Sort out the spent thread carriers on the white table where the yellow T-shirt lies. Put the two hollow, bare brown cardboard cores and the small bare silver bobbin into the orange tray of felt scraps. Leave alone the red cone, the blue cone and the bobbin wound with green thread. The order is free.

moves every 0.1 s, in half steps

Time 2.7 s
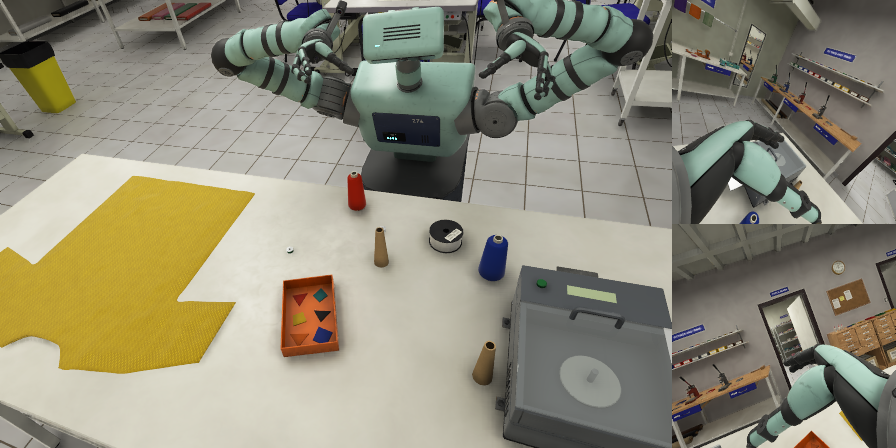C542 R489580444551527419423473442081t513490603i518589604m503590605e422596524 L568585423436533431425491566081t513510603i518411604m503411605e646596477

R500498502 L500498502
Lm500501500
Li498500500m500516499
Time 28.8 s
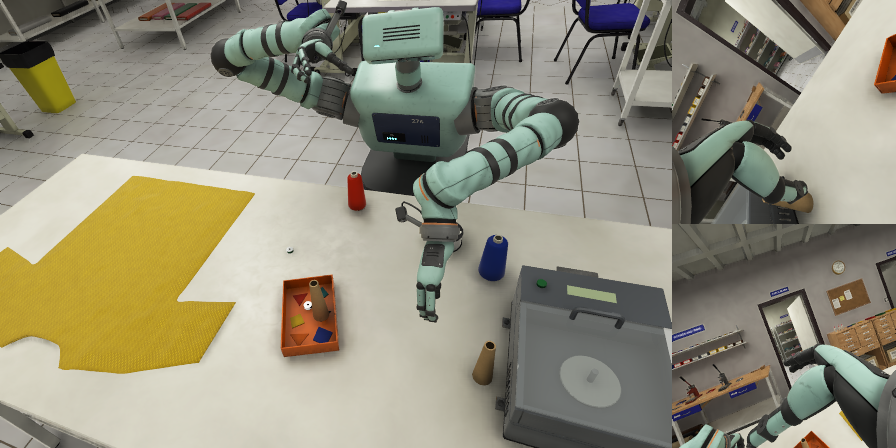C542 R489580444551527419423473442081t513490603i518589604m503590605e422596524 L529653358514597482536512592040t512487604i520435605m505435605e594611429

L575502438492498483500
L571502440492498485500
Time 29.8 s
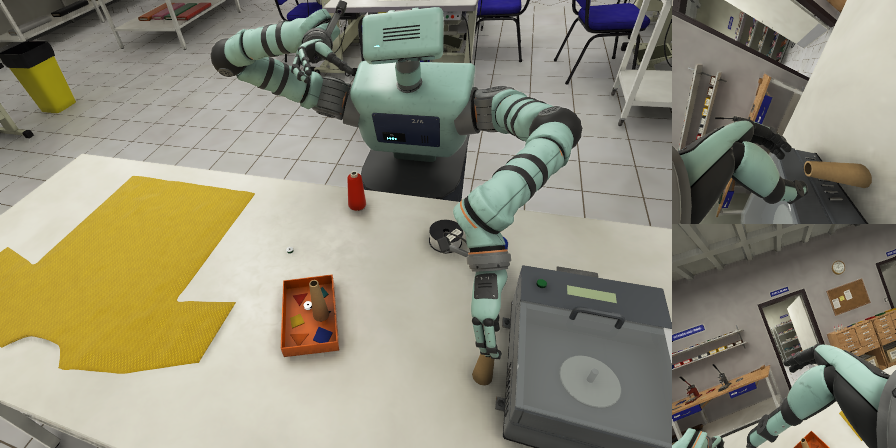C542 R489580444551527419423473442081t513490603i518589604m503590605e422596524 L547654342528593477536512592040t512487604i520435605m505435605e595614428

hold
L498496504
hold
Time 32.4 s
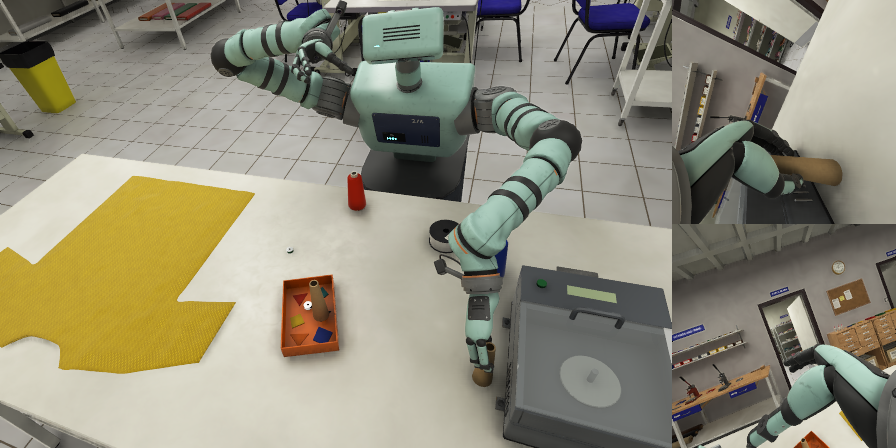C542 R489580444551527419423473442081t513490603i518589604m503590605e422596524 L546668342528593477536512592021t513478604i520445605m505444605e596620426

hold
Lt500496500i500502500m500502500
Lt501492498i499504499m500504498
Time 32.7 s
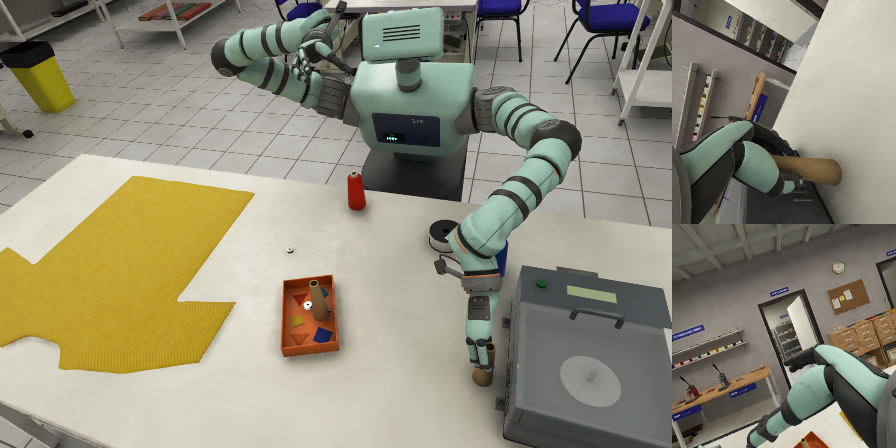C542 R489580444551527419423473442081t513490603i518589604m503590605e422596524 L546668342528593477536512592021t513478605i520445605m505444605e596620426

Lt501490497i499505499m500505498
hold
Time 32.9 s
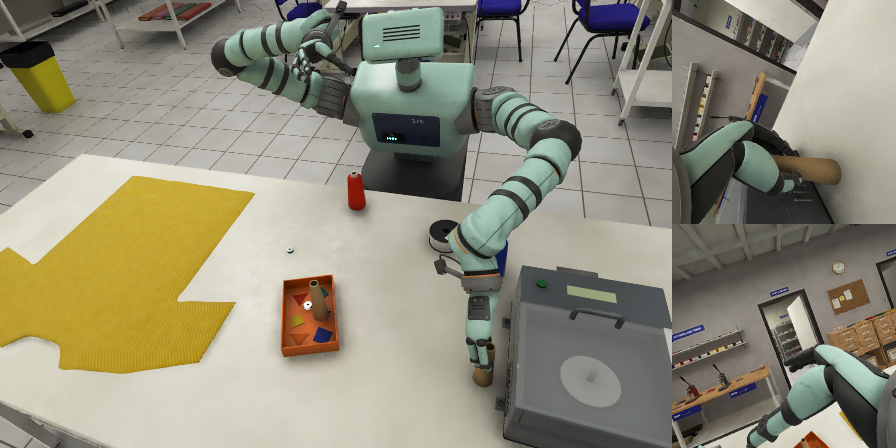C542 R489580444551527419423473442081t513490603i518589604m503590605e422596524 L546668342528593477536512592019t513476604i520445605m505445605e596620426

Lt501490498i499506499m500506499
hold
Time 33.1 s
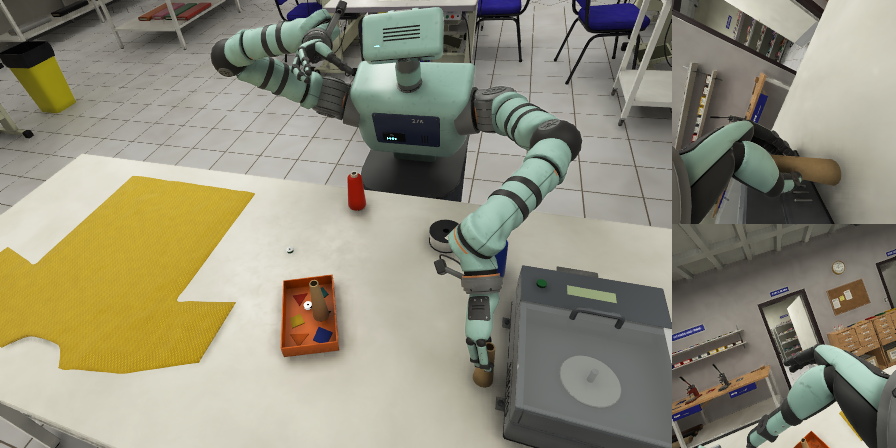C542 R489580444551527419423473442081t513490603i518589604m503590605e422596524 L546668342528593477536512592018t513476604i520446605m506445605e596620426

hold
hold
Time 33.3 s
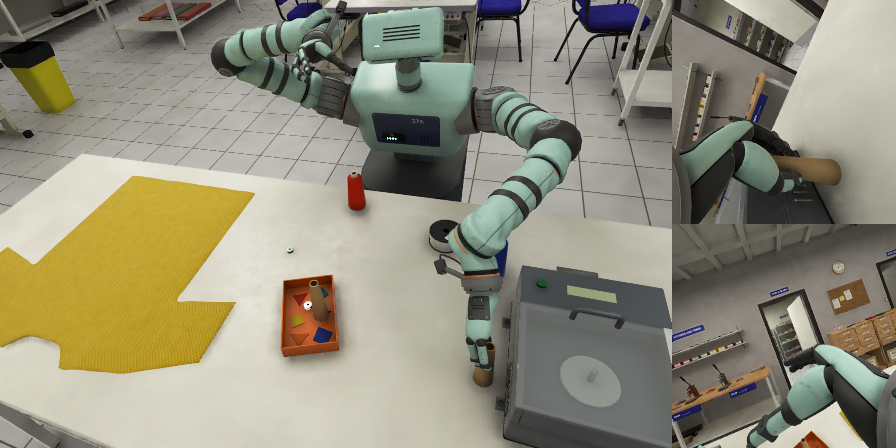C542 R489580444551527419423473442081t513490603i518589604m503590605e422596524 L546668342528593477536513592018t513476605i520446605m506445605e596620426

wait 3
L504498502
hold
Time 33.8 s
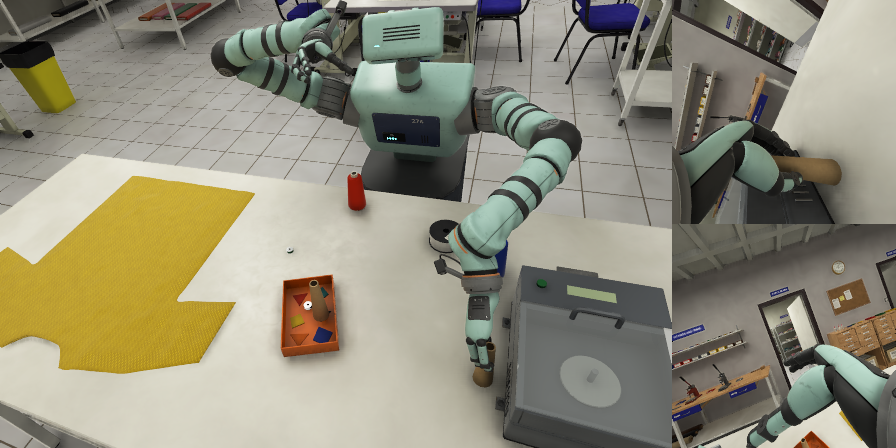C542 R489580444551527419423473442081t513490603i518589604m503590605e422596524 L547668342528593477536513592018t513476605i520446605m506445605e596620426

hold
hold
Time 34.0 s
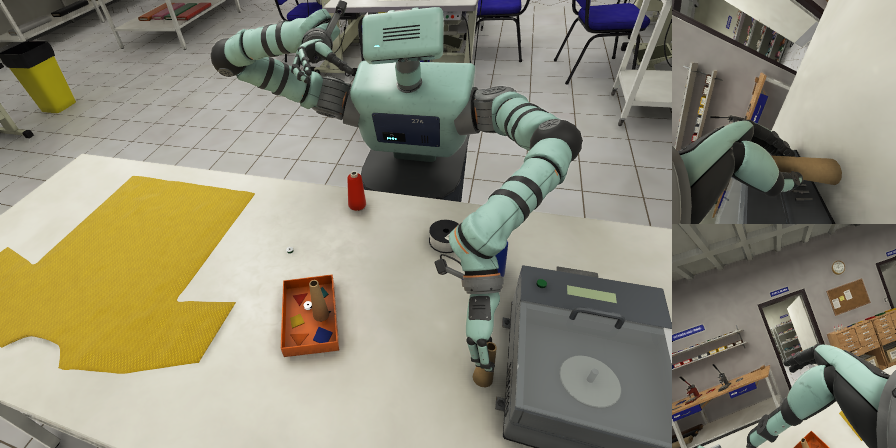C542 R489580444551527419423473442081t513490603i518589604m503590605e422596524 L547668342528593477536513592018t513476605i520446605m506445606e596620426

L502486502500502500500
L500472504500504500500
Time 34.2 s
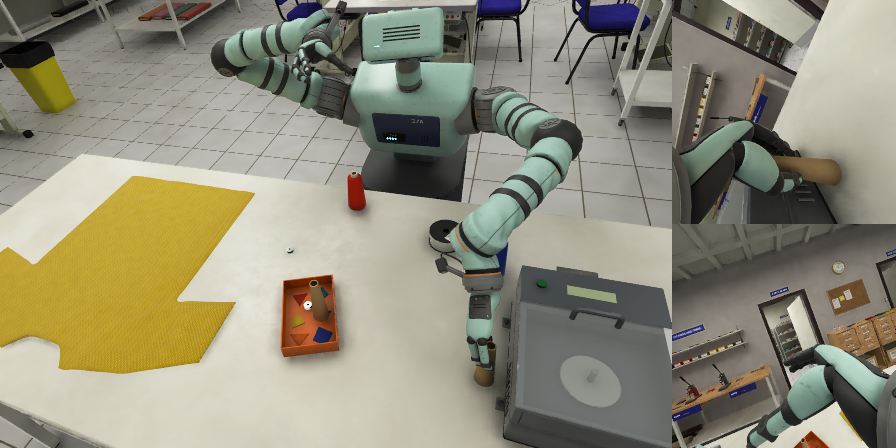C542 R489580444551527419423473442081t513490603i518589604m503590605e422596524 L547666342528593476537512592018t513477605i520446605m506446605e596620426

L492450513500506500500
L481436528500506502500
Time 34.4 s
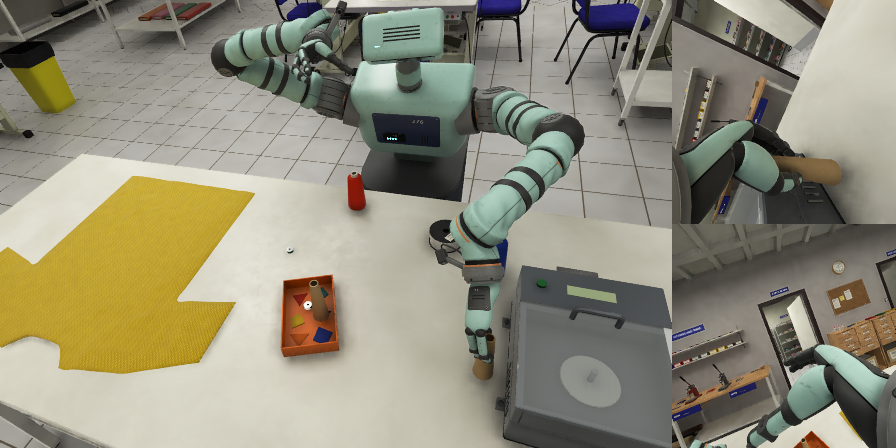C542 R489580444551527419423473442081t513490603i518589604m503590605e422596524 L545661344527593476539512591018t513477605i520446605m506446605e597617427

L462442548500508500500
L444458566500510500500
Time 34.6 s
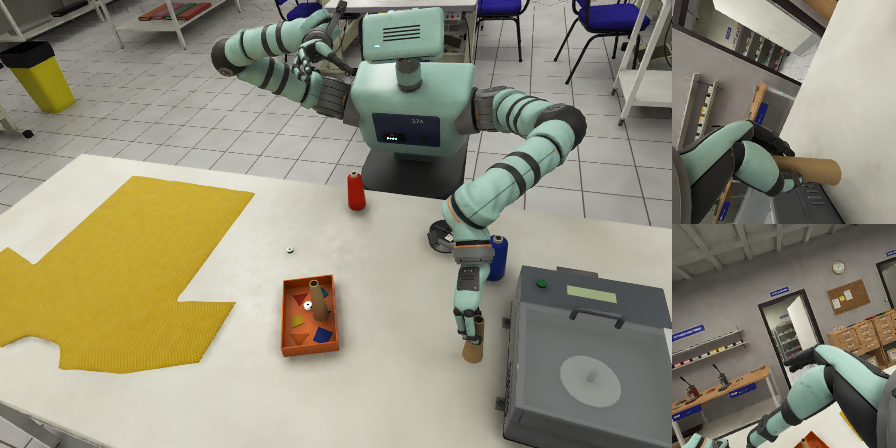C542 R489580444551527419423473442081t513490603i518589604m503590605e422595525 L540655350526593475542513590018t513477605i520446605m506446605e597613429

L433474575500510500500t500490497i500504499m499505498
L431486577500512500500
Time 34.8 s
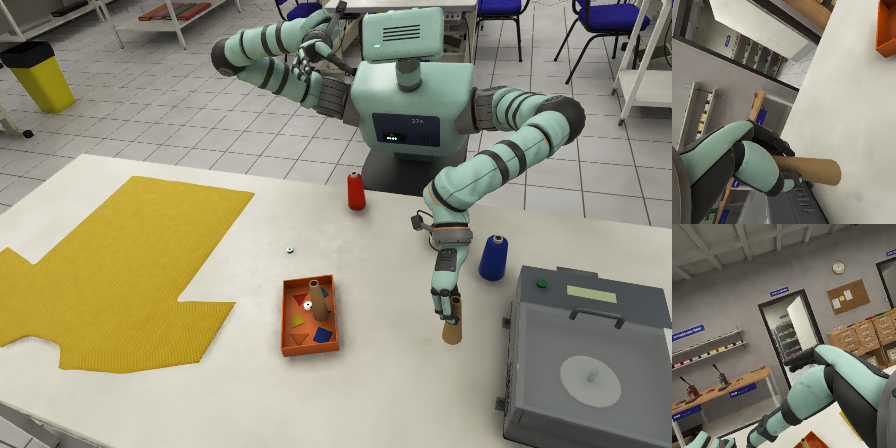C542 R489580444551527419423473442081t513490603i518589604m503590605e422596524 L532653358525593473546513588018t513476604i520446605m505446605e596610430

L431490577500512500500
L429490575502510500500
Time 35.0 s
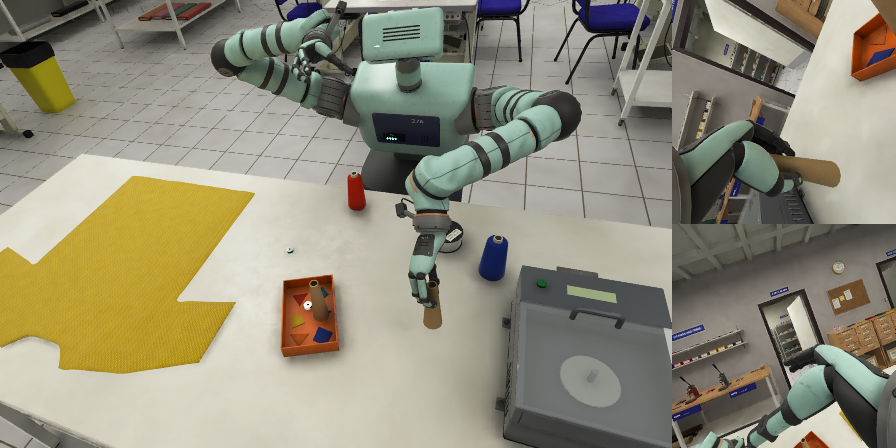C542 R489580444551527419423473442081t513490603i518589604m503590605e422596524 L525652366524593472550513586018t512476604i520446606m505446605e594607431

L424492568502510500500
L418492563500510500500
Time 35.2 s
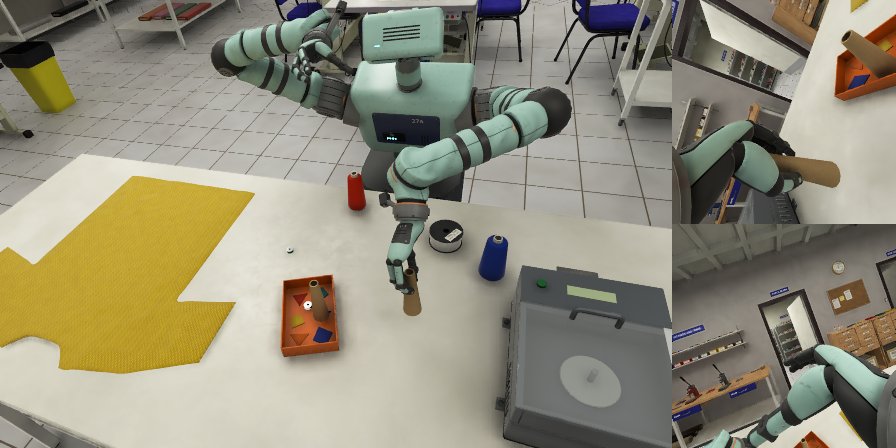C542 R489580444551527419423473442081t513490603i518589604m503590605e422596524 L516652373523593471553513584018t512476604i520446606m505446605e590605432

L417492559500510500500
L415490555502512502500
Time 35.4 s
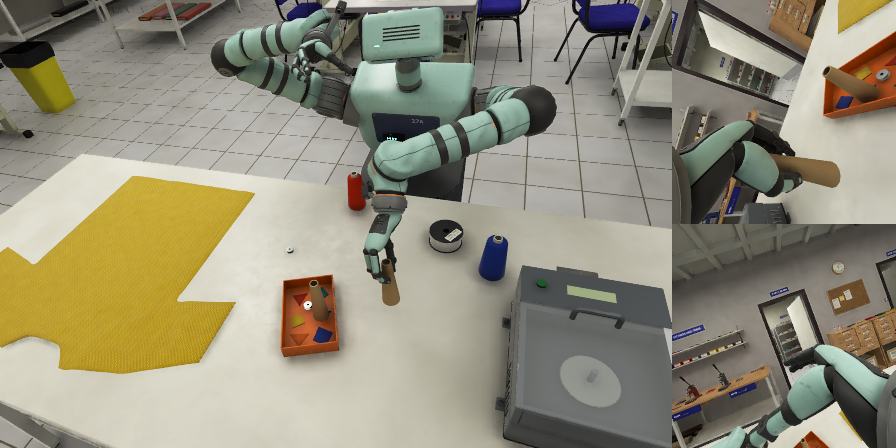C542 R489580444551527419423473442081t513490603i518589604m503590605e422596524 L506651380522593471557513581018t512476604i520446606m505446605e583604433

L412490549502512502500
L409490544500510500500
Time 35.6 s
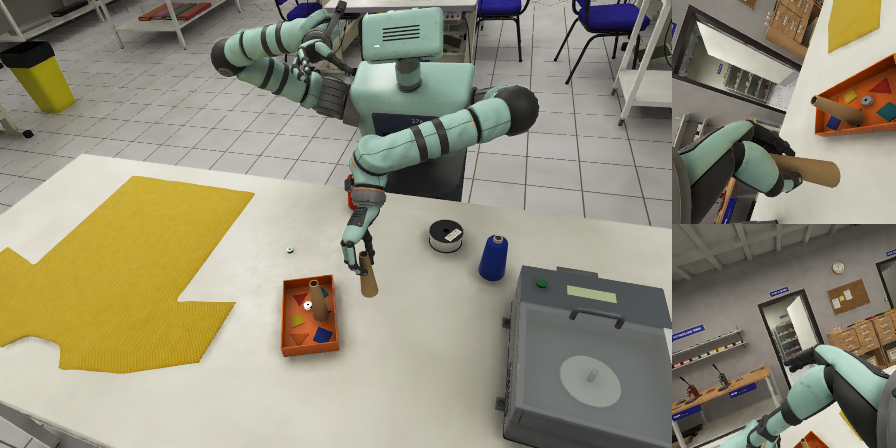C542 R489580444551527419423473442081t513490603i518589604m503590605e422596524 L496650385520593470560512579018t512476604i520446606m505446605e576604434

L407492542500510500500
L407494538500512502500
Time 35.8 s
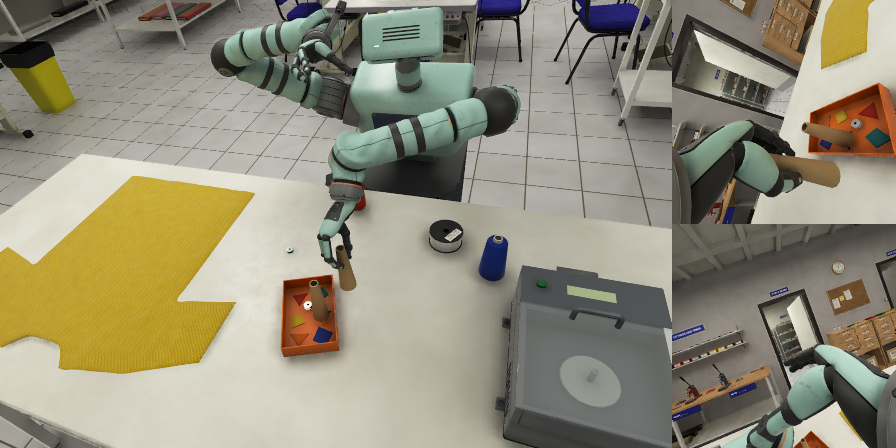C542 R489580444551527419423473442081t513490603i518589604m503590605e422595524 L485650389519593470563512577018t512476604i520446606m505446605e566605437

L416502535498512502500
L426512532498510502500
